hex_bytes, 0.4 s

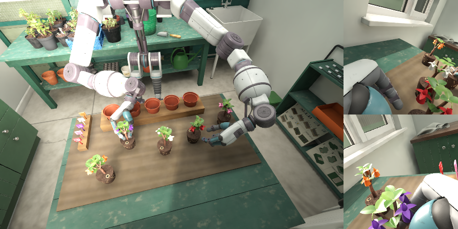R -230 645 411, 29 64 -71, -93 0 -38, 0, tips 22 43 152, 25 69 154, 9 54 87. L 164 631 406, -66 64 39, 51 -1 86, 22, tips 21 -28 153, 22 -87 155, 9 -54 93. Base. Camera 733, -1 76 64, 100 1 0

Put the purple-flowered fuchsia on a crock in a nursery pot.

85B7F27B780B7FF7F7FFF8008008008008008008018037C9800800800800800800D07800800800800800800800800800800800800
